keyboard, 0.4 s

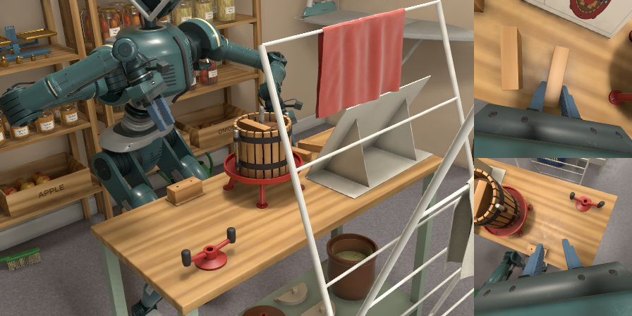R -207 487 1279, 40 91 -13, -31 0 -95, 36. L 145 742 1651, 30 91 -28, -67 -1 -74, 27. Base. Camera 768, -2 42 91, 100 5 0

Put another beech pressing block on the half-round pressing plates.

L> a4 r48 s9 e1 x27
